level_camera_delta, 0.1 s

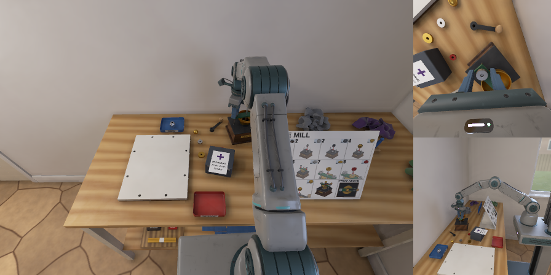R 140 641 722, 0 100 0, 43 0 90, 37. Base. Head -3 49. Camera 800, 0 75 66, 100 0 0

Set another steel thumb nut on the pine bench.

R500500499500500500463 B500500500
